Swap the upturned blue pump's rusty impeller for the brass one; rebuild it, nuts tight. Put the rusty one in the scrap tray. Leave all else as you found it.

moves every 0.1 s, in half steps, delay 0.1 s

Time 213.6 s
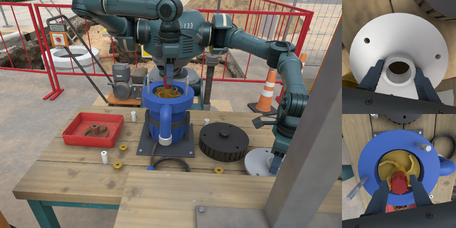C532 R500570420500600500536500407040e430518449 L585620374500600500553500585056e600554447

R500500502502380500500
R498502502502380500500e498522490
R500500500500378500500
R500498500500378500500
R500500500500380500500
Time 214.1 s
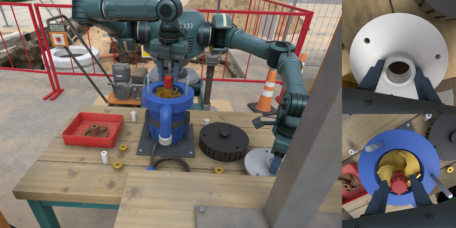C532 R499570420500600500600500492040e430524447 L585619374500600500553500585056e600554447

R500500502500396500460
R500500502500478500500e500498500
R500500500500568502500
R500498500500612500500
R500500502498620500500
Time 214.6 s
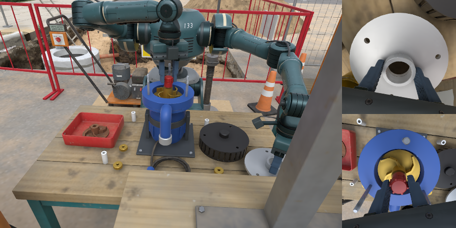C532 R499570420500600500599500510031e430524447 L585619374500600500553500585056e600554447

R500500502498622500500e502472512
R500498502500620500500
R500498500500620500500
R500498500500620500500
R500498500500622500500e506470514
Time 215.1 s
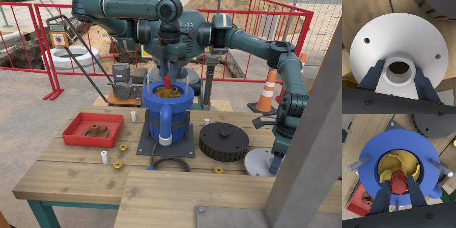C532 R499570420500600500562500421030e430519449 L585620374500600500553500585056e600554447

R500498500498622500500
R500498500498620500500
R500498500500620500500
R500498500500620500500e512468516
R500498500498622500500
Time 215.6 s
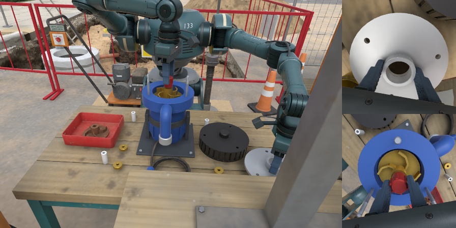C532 R500571420501600500446501416030e432510453 L585619374500600500553500585056e600554447

R500498500498622502500
R500498500500620500500
R500498500498620500500e519466523
R500498500498620502500
R500498500498620500500
